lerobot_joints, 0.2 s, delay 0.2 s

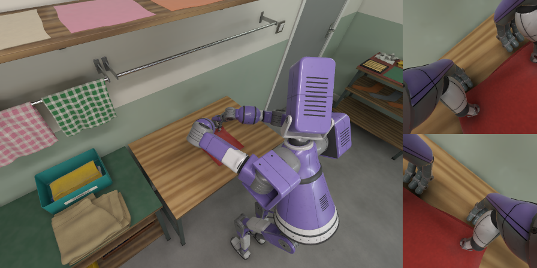R joints 81 22 -69 75 33 -65 51, 619 -66 17, -6 0 -100, 100 5 -6, 42, tips 15 19 124, 21 75 125, 4 75 125, -12 76 121. L joints 119 17 -134 80 57 -37 88, 603 77 17, -7 1 -100, -100 5 7, 42, tips 15 -18 124, 21 -75 125, 4 -75 126, -13 -75 121. Torso joints 439. Base. Camera -84 598 1052, 52 -40 -75, -59 -81 2
{"right_j1.pos": 81.0, "right_j2.pos": 21.7, "right_j3.pos": -68.9, "right_j4.pos": 74.8, "right_j5.pos": 32.8, "right_j6.pos": -65.2, "right_j7.pos": 51.3, "right_grip.pos": 43, "right_thumb_x.pos": 14.8, "right_thumb_y.pos": 18.6, "right_thumb_z.pos": 124.1, "right_index_x.pos": 21.2, "right_index_y.pos": 75.2, "right_index_z.pos": 125.3, "right_middle_x.pos": 3.9, "right_middle_y.pos": 75.4, "right_middle_z.pos": 125.1, "right_ring_x.pos": -12.5, "right_ring_y.pos": 75.6, "right_ring_z.pos": 121.4, "left_j1.pos": 119.0, "left_j2.pos": 17.1, "left_j3.pos": -134.2, "left_j4.pos": 80.2, "left_j5.pos": 57.2, "left_j6.pos": -37.2, "left_j7.pos": 88.4, "left_grip.pos": 43, "left_thumb_x.pos": 14.7, "left_thumb_y.pos": -18.5, "left_thumb_z.pos": 124.2, "left_index_x.pos": 21.3, "left_index_y.pos": -75.0, "left_index_z.pos": 125.1, "left_middle_x.pos": 4.1, "left_middle_y.pos": -75.3, "left_middle_z.pos": 125.6, "left_ring_x.pos": -12.7, "left_ring_y.pos": -75.5, "left_ring_z.pos": 121.3, "t1.pos": 439.0, "forward.pos": 0.0, "left.pos": 0.0, "turn_left.pos": 0.0}

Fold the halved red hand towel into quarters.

{"right_j1.pos": 80.8, "right_j2.pos": 21.7, "right_j3.pos": -68.9, "right_j4.pos": 74.5, "right_j5.pos": 33.2, "right_j6.pos": -65.1, "right_j7.pos": 51.0, "right_grip.pos": 38, "right_thumb_x.pos": 15.3, "right_thumb_y.pos": 22.0, "right_thumb_z.pos": 124.1, "right_index_x.pos": 21.2, "right_index_y.pos": 71.6, "right_index_z.pos": 125.2, "right_middle_x.pos": 3.9, "right_middle_y.pos": 73.4, "right_middle_z.pos": 125.1, "right_ring_x.pos": -12.5, "right_ring_y.pos": 71.2, "right_ring_z.pos": 121.4, "left_j1.pos": 118.6, "left_j2.pos": 17.0, "left_j3.pos": -134.3, "left_j4.pos": 79.9, "left_j5.pos": 57.9, "left_j6.pos": -37.1, "left_j7.pos": 87.9, "left_grip.pos": 19, "left_thumb_x.pos": 16.4, "left_thumb_y.pos": -38.3, "left_thumb_z.pos": 120.1, "left_index_x.pos": 20.3, "left_index_y.pos": -64.5, "left_index_z.pos": 123.6, "left_middle_x.pos": 4.1, "left_middle_y.pos": -68.8, "left_middle_z.pos": 124.0, "left_ring_x.pos": -12.7, "left_ring_y.pos": -69.5, "left_ring_z.pos": 121.3, "t1.pos": 438.7, "forward.pos": 0.1, "left.pos": 0.0, "turn_left.pos": 0.0}
